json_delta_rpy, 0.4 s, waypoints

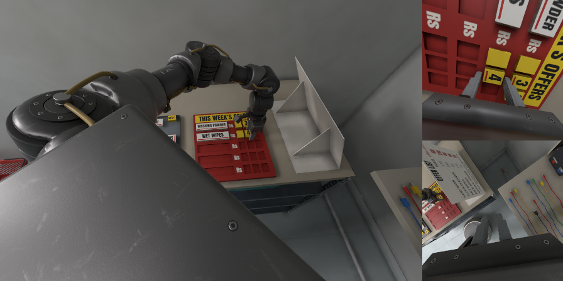R 624 -274 470, 23 19 -96, 47 -88 -6, 20. L 570 250 31, 0 0 -100, 65 76 0, 48. Base. Head 44 58. Camera 100 48 720, 38 37 -85, 70 -72 0

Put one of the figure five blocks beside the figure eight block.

{"right": {"position": {"x": -0.2, "y": 0.2, "z": 0.2}}, "left": {"position": {"x": -17.8, "y": 31.4, "z": 37.0}, "rotation": {"roll": 0.0, "pitch": -0.1, "yaw": -9.6}}, "base": {"forward": 0.1, "left": 0.1, "turn_left": 0.0}, "head": {"pan": -0.1, "tilt": 0.0}}
